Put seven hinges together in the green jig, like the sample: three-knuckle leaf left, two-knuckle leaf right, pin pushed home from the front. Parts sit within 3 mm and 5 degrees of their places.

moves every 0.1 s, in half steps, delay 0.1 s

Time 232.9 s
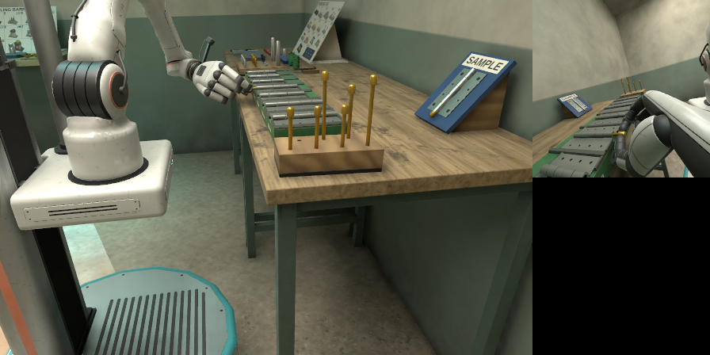C525 R490564534586550489507466406000t525551654i526580656m509564589r486561579l469559572e419472500

Rt500498500i500501500
Rt500498500i500502500
Rt500498500
Rt500498500
Rt500499500i499502500m500499505r500498503l501498503
Rm500498510r500498505l500499505
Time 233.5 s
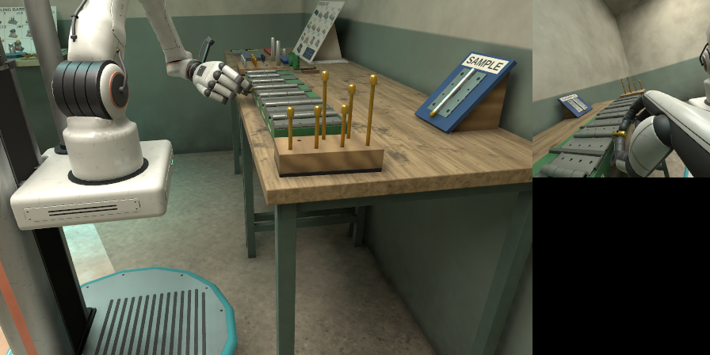C525 R490564534586550489507466406004t525548654i526583656m509564589r486561579l469559572e419472500

R500500498t500499500i499503500m500497511r500497510l501497508
R490500497t500496500i499505500m500499509
R478502497m500500506r500500505l500500504
R472506506r500500503l500500502
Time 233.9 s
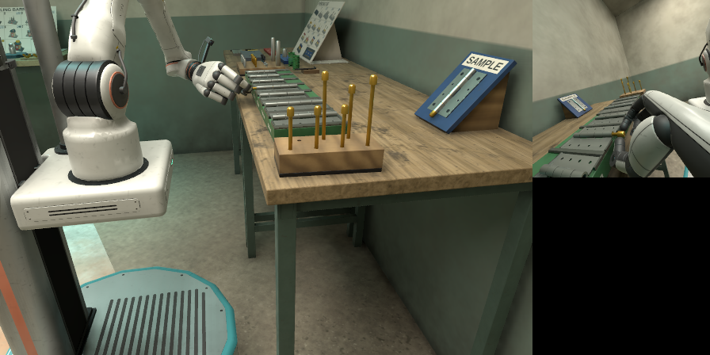C525 R489564533586550489507466406006t525546654i525587657m509561601r486558588l469556580e419472500

R473510516i500501500m499500503r500500503l501500502
R483512525l501500502
R496514530r500499502l501500502
R509510522r500499502l500499502
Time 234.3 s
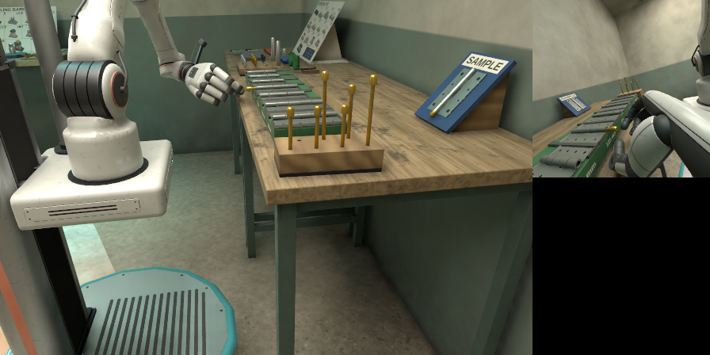C525 R483565537586550489507466406011t525543654i525590657m509561605r486558592l470556583e416474503

R519504509m500501500
R520498501
R518496501
R516496501l501500500
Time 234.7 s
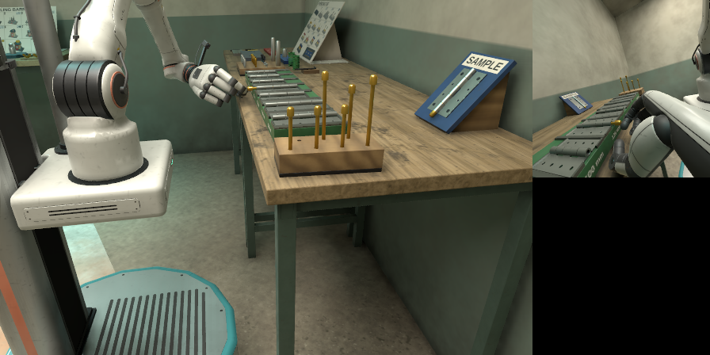C525 R485567540586550488507466406011t525543654i525590657m509562605r486557594l469555585e418476505

R514498501
R512500501
R510500499
R500500498
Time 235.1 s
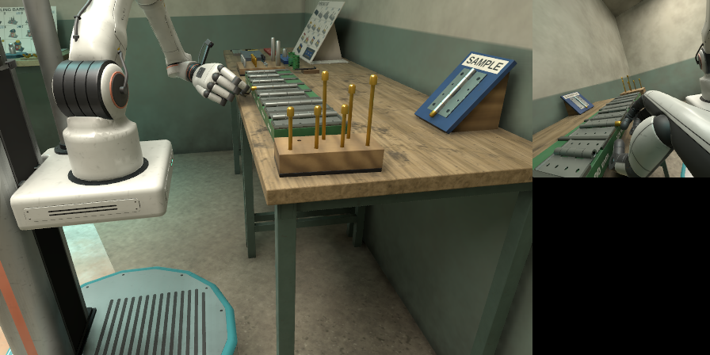C525 R488566541586550489507466406011t525543654i525590656m509562605r486557594l470555585e419477505

R490502495
R490502495
hold
hold
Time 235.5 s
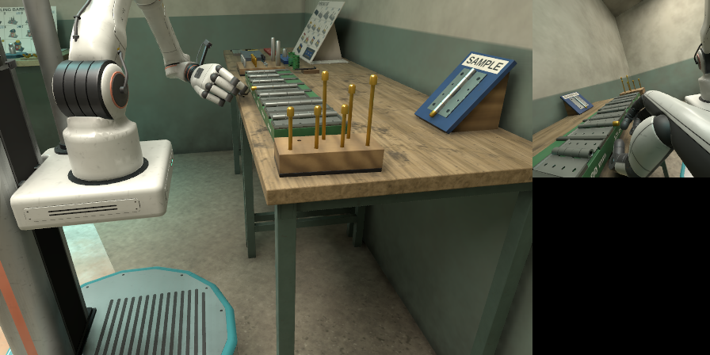C525 R486566540586550489507466406011t525543654i525590657m509562605r486557594l470555585e418476505

R494480492498498506500
R487454487495496514500
R493424476493494526500
R504408468490492537500
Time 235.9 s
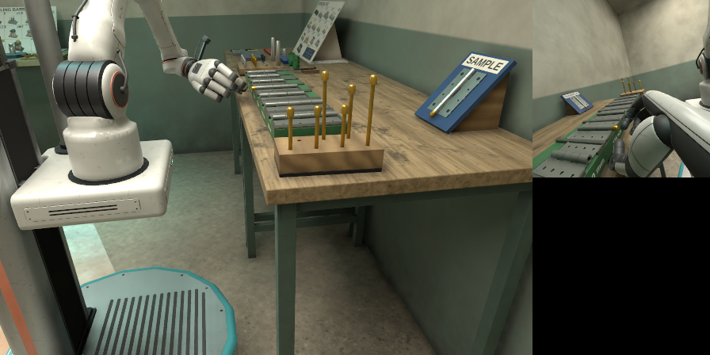C525 R485562539584554489511465407011t525543654i525590657m509562605r486557594l470555585e417472500

R514398459487490545500
R519398455485490547500
R527402442485488549500
R532412430485488547500
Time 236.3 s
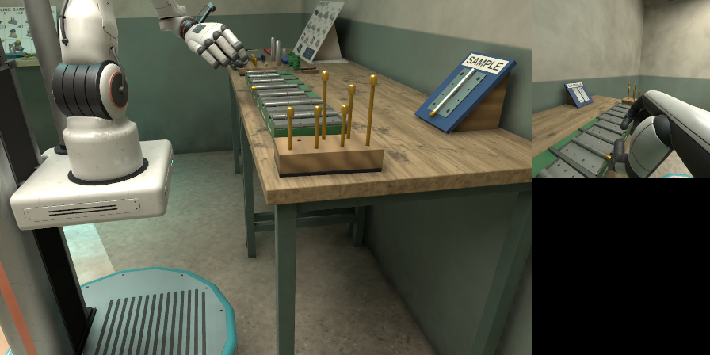C525 R485542531564577490530464411011t525543654i525590657m509562605r486557594l470555585e416457475

R533428418484490543500
R537440410486492539500
R538452402488492537500
R538462396488492533500
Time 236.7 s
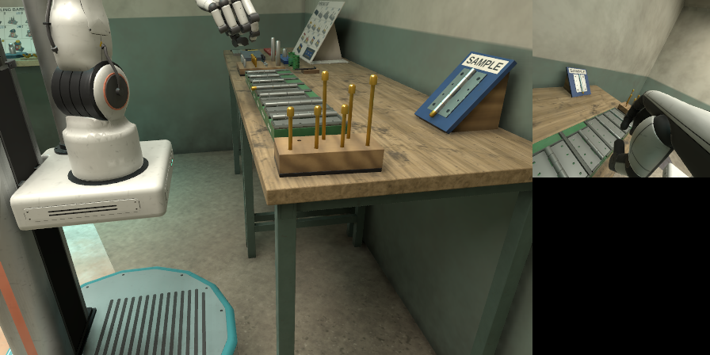C525 R491525511532594486551471419011t525543654i525590657m509562605r486557594l470555585e413452448

R540472394488494529500
R540480392490494527500
R538488392489494525500
R538492392489496523500
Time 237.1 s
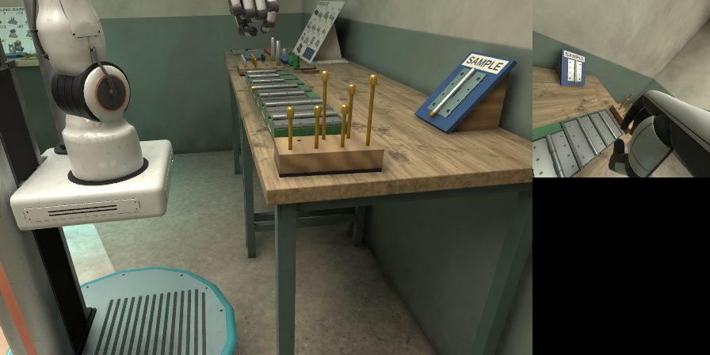C525 R497520491512598482561478424011t525543654i525590657m509562605r486557594l470555585e408451439

R540496394491496521500
R540500390491496519500
R538504388491496519500
R538508392491496519500
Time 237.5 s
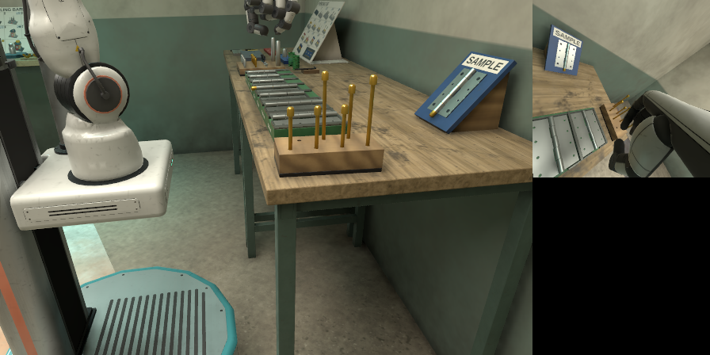C525 R503518468496597477568486428011t525543654i525590657m509562605r486557594l470555585e402452436

R540510390491496517500
R538512390491496517500
R538518390491496517500
R538524392491494515500
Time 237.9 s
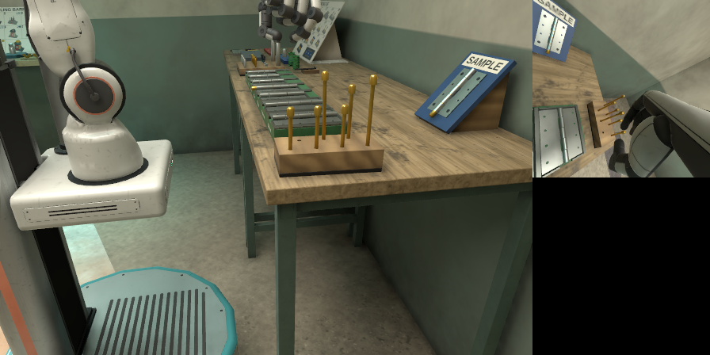C525 R510520444483595472572493431011t525543654i525590657m509562605r486557594l470555585e400452439

R536534396493496512500
R534544398493496510500
R529556414494498508500
R524564433494498504500
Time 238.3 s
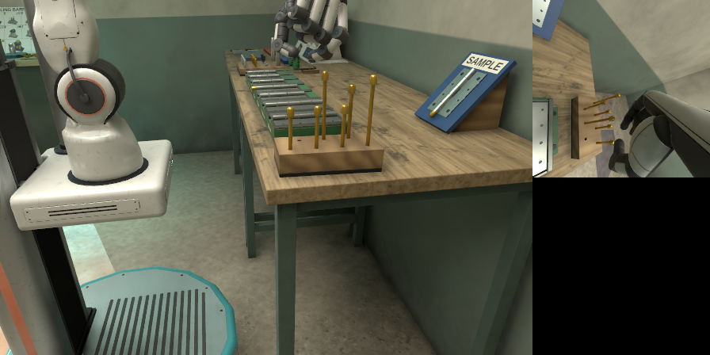C525 R516526421472591468575500434011t525543654i525590657m509562605r486557594l470555585e406452443

R517562453
R511550475
R507530490
hold
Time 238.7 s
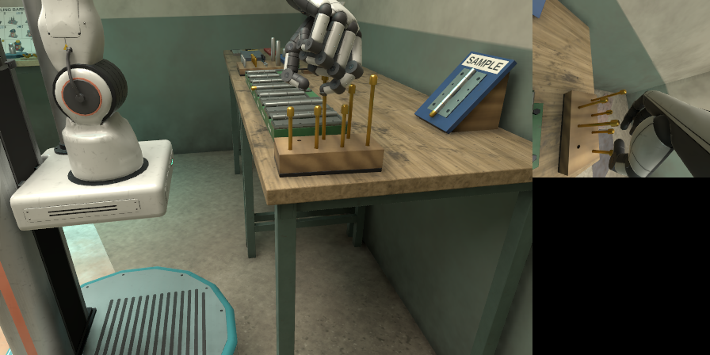C525 R519538411470589466576501435011t525544654i525590657m509562605r486557594l470555585e411451443

R502504498
R502504498500500500500
hold
hold
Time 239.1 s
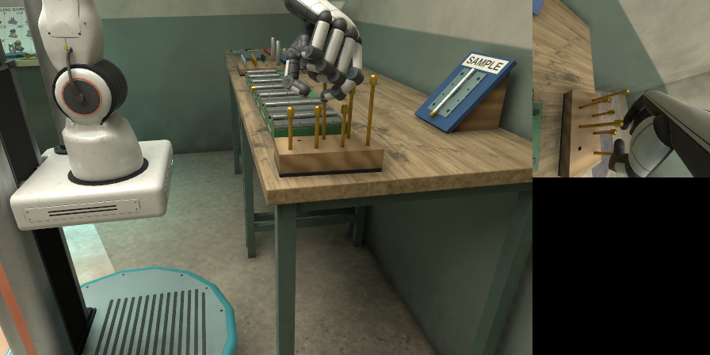C525 R519539411471589466576500435011t525544654i525590657m509562605r486557594l470555585e412451443

hold
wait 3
R506510496
R510522493
R508528494
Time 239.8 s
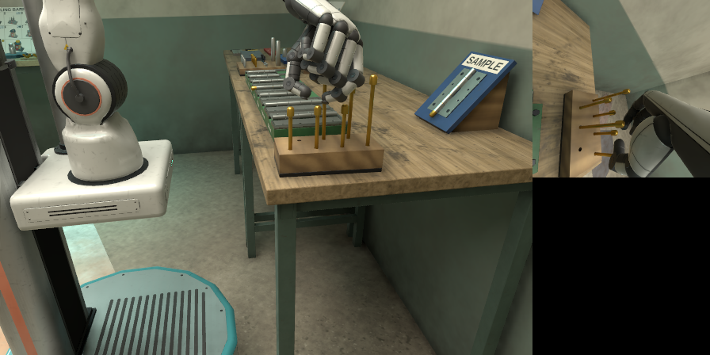C525 R520541410471589466576500435011t525544654i525590657m509562605r486557594l470555585e412451444

R506526494
R504522494
R504516496
hold
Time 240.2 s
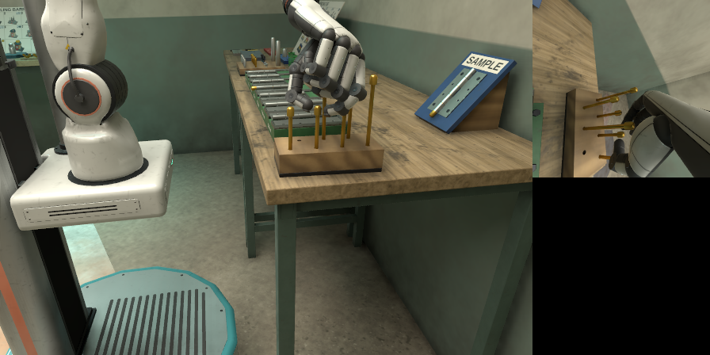C525 R521546409470589466576500435011t525544654i525590657m509562605r486557594l470555585e415451444

R502504498
Rt500502501i500497500
Rt500504501i501495500
Rt500504500
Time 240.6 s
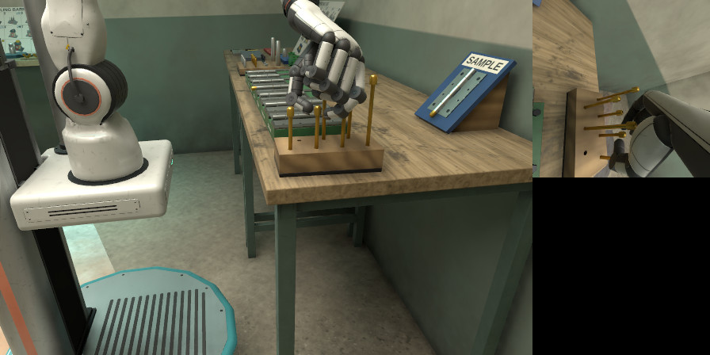C525 R521546409471589466576500435010t525544655i525589657m509562605r486557594l470555585e415451444

Rt499504500i500495500
Rt500503500i500495500
Ri500495500
Rt500503500i501494500
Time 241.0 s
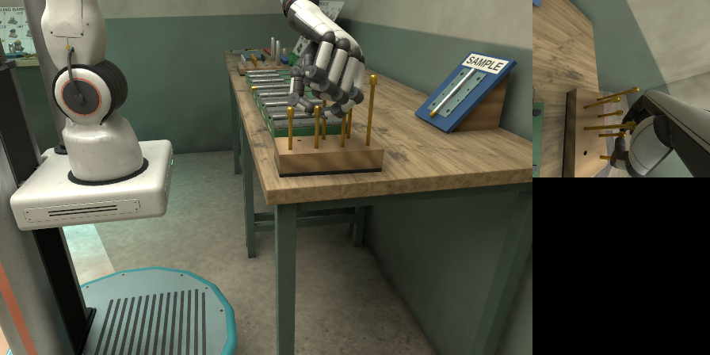C525 R521546409471589466576500435002t524549655i526583657m509562605r486557594l470555585e415451444

Rt500504500i501494500
Rt500501499i500498499
Rt501506496i501494495m500500497r500501497l500501497
Rt502511494i502489493m500500495r500500496l501500496
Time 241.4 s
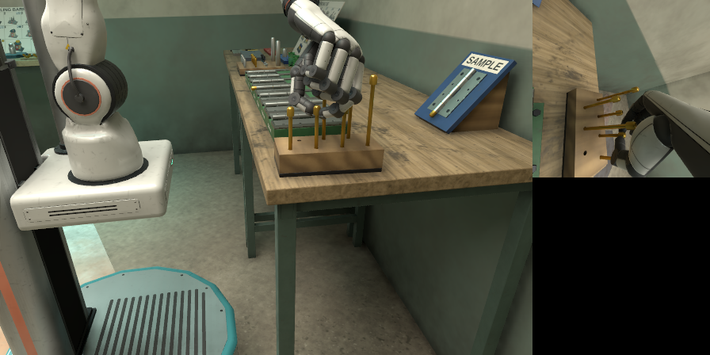C525 R521546409471589466576500435000t524550655i526580658m509562605r486557594l470555585e415451444

Rt501512494i502488493r500500496l501501496
R502500498t501513495i502488494m500500495r500500496l501501496
R502494498m500500496r500500496
R502488496m500500496r500500496l500501497
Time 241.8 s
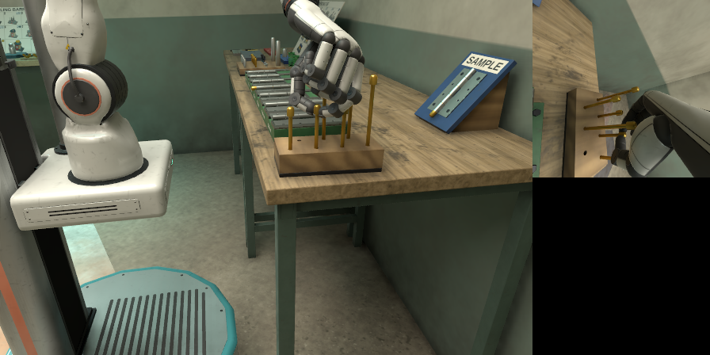C525 R521546409471589466576500435000t524551654i526579656m509562599r486557588l470557579e415451444

R502482496m500500496r500501496l500501497
R502480498t502512494m500500496r500501496l500501497
R502486498m500500496r499501496l500501497
Rt502512494i502488494m500500496r499501496l500501497
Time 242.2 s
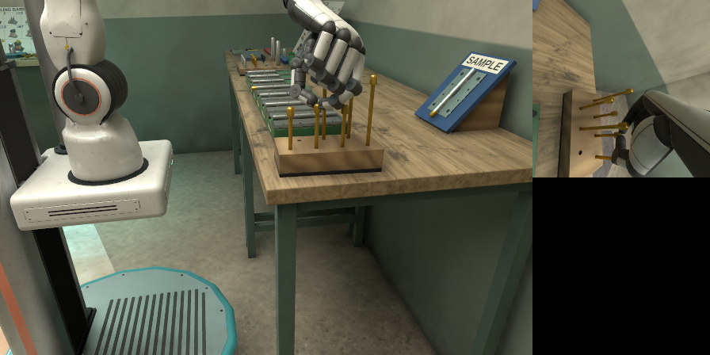C525 R521542409471589466576500435000t524552654i526578656m509562594r486558583l470558575e414451444

Rt502508496i502492496m500501496l500501497
Rt501505498i501495498r500502498l500501498
R502498498m500502498
R502488498r500502499
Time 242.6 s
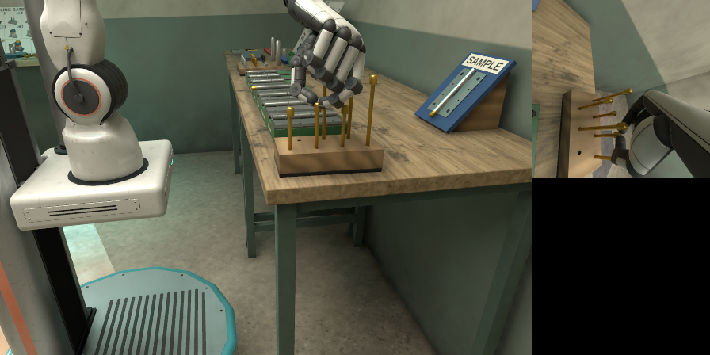C525 R521542409471589466576500435000t525552654i526578656m509563589r486559580l469560572e414451444

R502474498
R502464500
R502456500
R498454508
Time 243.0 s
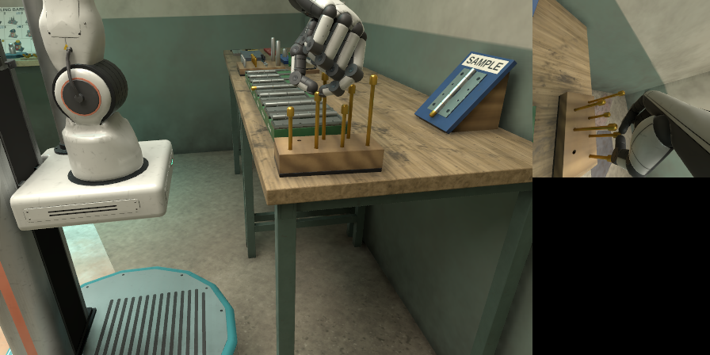C525 R521536409471589466576500435000t525552654i526578656m509564588r486561579l469560572e412451444

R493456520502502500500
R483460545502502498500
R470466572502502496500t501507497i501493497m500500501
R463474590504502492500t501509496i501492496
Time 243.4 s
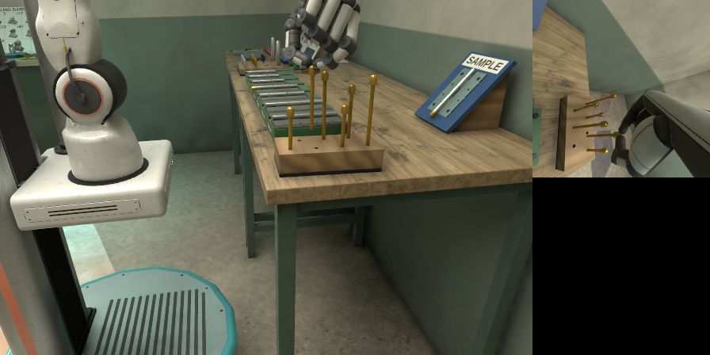C525 R518526416473590467575499434000t525552654i526578656m509564588r486561579l469560572e408451443

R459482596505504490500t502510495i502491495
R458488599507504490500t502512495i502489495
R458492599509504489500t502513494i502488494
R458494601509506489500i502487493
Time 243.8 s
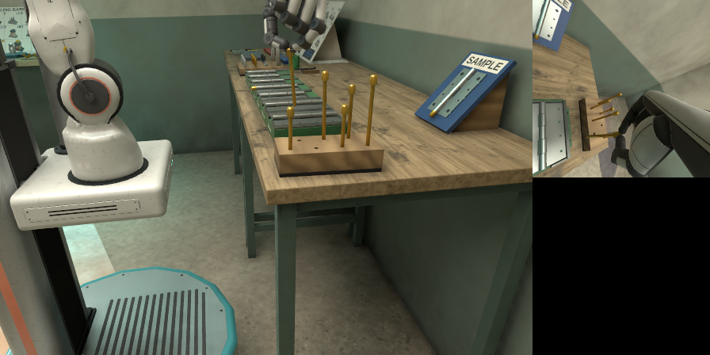C525 R509522438481593470574493433000t525553655i526578657m509564589r486561579l469560572e399452439

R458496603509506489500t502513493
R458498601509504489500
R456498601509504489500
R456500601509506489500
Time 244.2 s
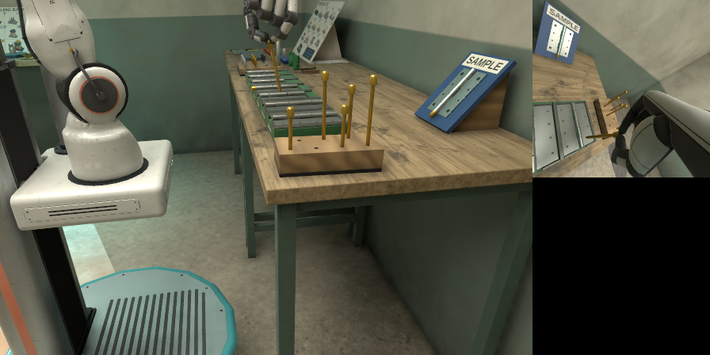C525 R500521460491596475570488430000t525553655i526578657m509564589r486561579l469560572e398453434

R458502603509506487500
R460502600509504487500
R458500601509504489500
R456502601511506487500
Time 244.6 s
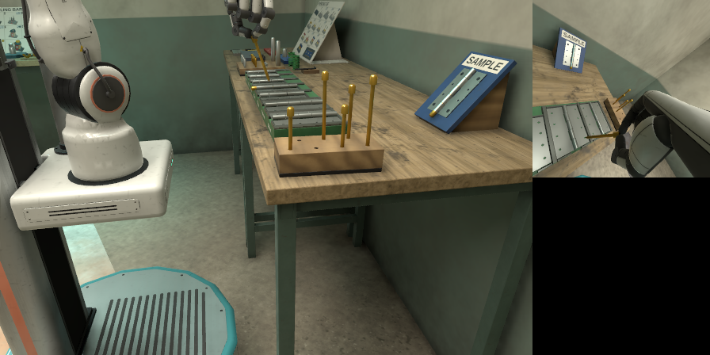C525 R490521483502598480566484427000t525553655i526578657m509564589r486561579l469560572e403452433

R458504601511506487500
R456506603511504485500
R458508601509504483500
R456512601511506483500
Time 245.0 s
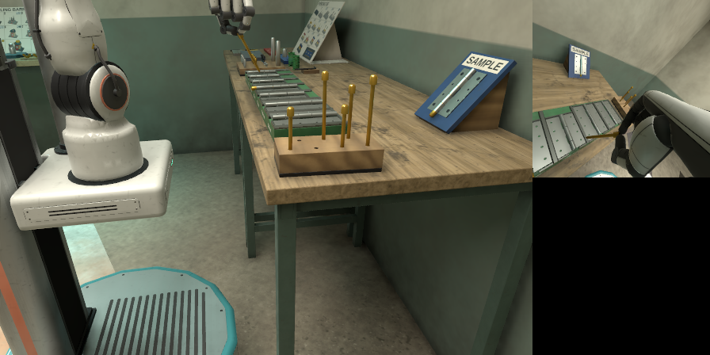C525 R481521505513598485561480423000t525553655i526578657m509564589r486561579l469560572e410451441

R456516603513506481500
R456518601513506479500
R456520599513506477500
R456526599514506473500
